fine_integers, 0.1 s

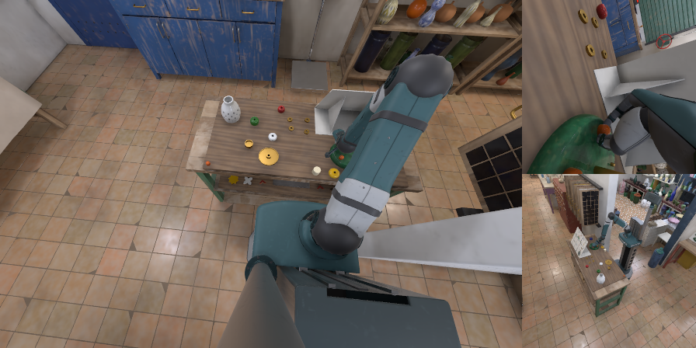R 539 -186 59, 11 -46 -88, 98 21 1, 8, tips 14 30 123, 16 60 125, 7 45 63. Base. Head 5 67. Camera -4 179 829, 40 3 -92, 9 -100 0
53858,-18609,5903,17172,21095,-4223,765,1385,2969,12326,1559,6013,12492,673,4456,6279,0,0,0,899,11622

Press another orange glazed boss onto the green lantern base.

53948,-18595,6193,17209,21141,-4292,0,1485,2969,12326,1559,5913,12492,670,4461,6274,-1,0,0,899,11622
